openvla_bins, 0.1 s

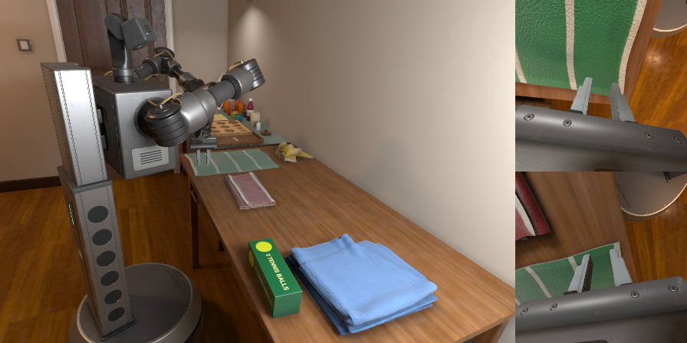R -241 -43 1336, -7 91 41, -96 6 -29, 29. L -309 -134 1532, -6 91 41, -95 7 -29, 29. Base. Camera 1353, 6 -91 -41

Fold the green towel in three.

128 128 128 128 128 128 67 128 128 128 128 128 128 67 128 128 135
